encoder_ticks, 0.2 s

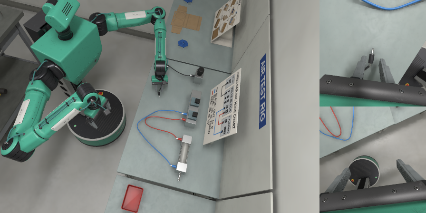R joints 107 61 -76 122 106 -106 64, 462 -277 1205, 14 1 -99, 1 -100 -1, 110. L joints 89 49 -105 109 82 -60 6, 573 185 907, 15 -22 -96, -83 -55 0, 31. Torso joints 655. Base. Camera 862 -562 2177, -16 44 -89, 88 46 7
3267,2737,1182,3433,3255,847,2772,110,3060,2600,853,3289,2983,1370,2113,31,655,0,0,2048

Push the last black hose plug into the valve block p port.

3263,2739,1180,3437,3250,852,2772,110,3033,2595,836,3273,2958,1400,2117,31,660,0,0,2048
